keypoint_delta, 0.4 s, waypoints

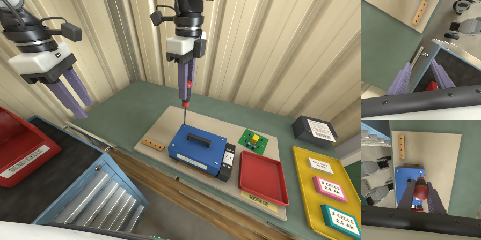R 19 227 358, 0 100 0, 52 0 86, 29. L -301 241 294, 1 100 1, 21 0 -98, 54. Base. Head 8 45. Camera 498, 0 71 71, 100 0 0

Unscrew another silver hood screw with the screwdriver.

R500517500518500524484499477 L500500500 B500500500
